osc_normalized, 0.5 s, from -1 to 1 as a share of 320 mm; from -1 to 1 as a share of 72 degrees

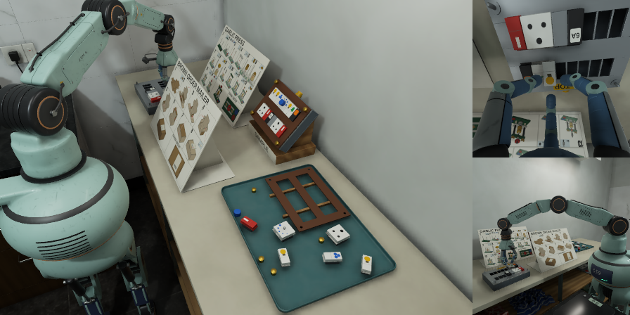R 534 -407 86, -2 1 -100, 89 -45 -2, 35, tips 0 -25 146, 22 12 146, -22 12 147. Base. Camera -855 -244 792, 73 -25 -64, -32 -95 0

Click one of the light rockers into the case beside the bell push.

[0.018, 0.030, -0.001, -0.006, -0.011, -0.317, 1.00, 0.000, 0.067, -0.023, -0.076, -0.043, -0.040, 0.078, -0.044, -0.039, 0.000, 0.000, 0.000]
